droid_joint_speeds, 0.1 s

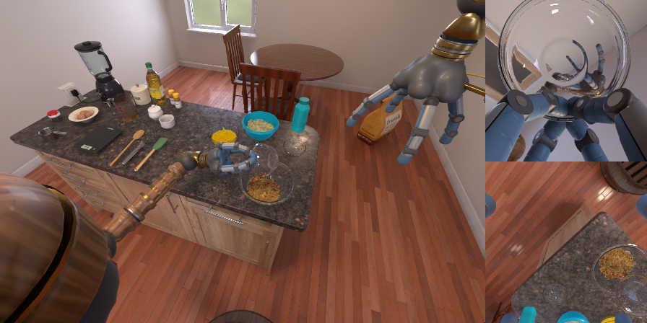R joints 49 109 -77 103 112 -98 -33, 644 -213 1360, 0 0 -100, 0 100 0, 195, tips 0 -110 179, 109 0 179, 0 109 179, -109 0 179. L joints 79 39 -89 97 -35 69 7, 610 159 1162, 9 -95 29, 99 5 -13, 4, tips 0 13 175, 10 3 174, -1 -11 174, -11 -1 175. Torso joints 441. Camera 113 27 1686, 65 23 -73, 33 -95 0

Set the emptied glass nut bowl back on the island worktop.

[0.00, 0.00, 0.00, 0.00, 0.00, 0.00, 0.00, 0.00, 0.000, 0.000, 0.000, 0.000, 0.000, 0.000, 0.000, 0.000, 0.000, 0.000, 0.000, 0.000, 0.24, -0.30, -0.04, 0.01, 0.17, -0.01, -0.02, 1.00, 0.000, 0.000, 0.000, 0.000, 0.000, 0.000, 0.000, 0.000, 0.000, 0.000, 0.000, 0.000, 0.000]
